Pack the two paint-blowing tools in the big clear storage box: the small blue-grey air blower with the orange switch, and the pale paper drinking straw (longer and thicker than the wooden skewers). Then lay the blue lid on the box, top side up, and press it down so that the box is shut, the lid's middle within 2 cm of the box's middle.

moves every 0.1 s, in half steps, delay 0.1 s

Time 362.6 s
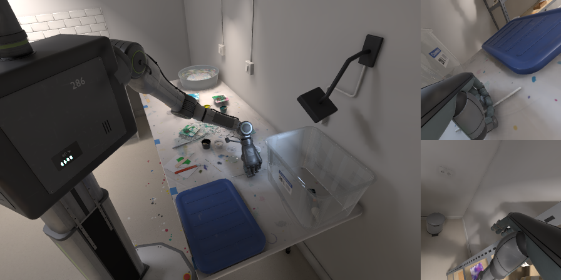C537 R448556243500600500591501458114t518487647i525624648m505625649r485625645l467623622e359537210 L537728473500600500477500597000t521454628i523437629m507448585r488452576l475454569e462636501

L497486503m500500496r500500497l501499497
L499480501t500497499m500500496r500500497l500500497
L499474501m500500496r500499497l500500497
L497466500
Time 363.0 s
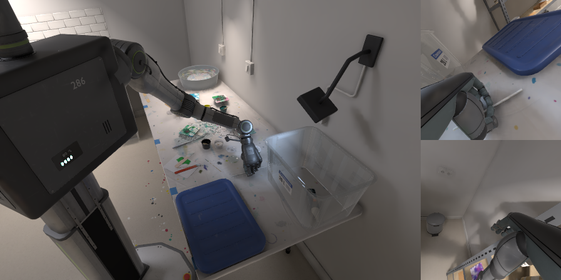C537 R448556244500600500591501458114t518487647i525624648m505625649r485625645l467623622e359537210 L537726473500600500477500597000t521454628i523437629m507448581r488452572l475453565e461635502

L497454500m500499497r500499497l500499498
L497450500
L499454501
L500470500r499498499l500499499
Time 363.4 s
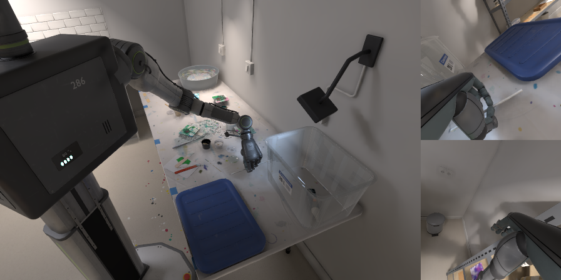C537 R448556243500600500591501458114t518487647i525624648m505625649r485625645l467623622e358536210 L537718474500600500477500597000t521454628i523437629m508447577r489451569l474452563e459632507

L500486500
hold
hold
hold
hold
